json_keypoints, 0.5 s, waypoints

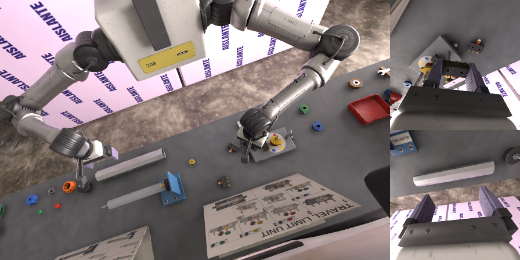R 316 -371 223, 0 0 -100, 0 -100 0, 94. L 421 195 133, 0 0 -100, -76 -65 0, 48. Base. Camera 659 24 851, -46 -3 -89, 28 94 -18
{"right": {"points": [315.5, -370.9, 342.7, 315.6, -313.7, 222.7, 315.6, -427.7, 222.6]}, "left": {"points": [420.8, 195.1, 252.9, 395.0, 172.4, 132.9, 446.9, 216.9, 132.8]}, "base": [0.0, 0.0, 0.000]}

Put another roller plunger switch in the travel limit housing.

{"right": {"points": [315.5, -371.1, 342.9, 315.5, -314.2, 222.9, 315.5, -428.2, 223.0]}, "left": {"points": [416.7, 265.6, 252.6, 388.2, 263.2, 132.4, 446.9, 267.4, 132.8]}, "base": [0.3, -0.4, 0.001]}
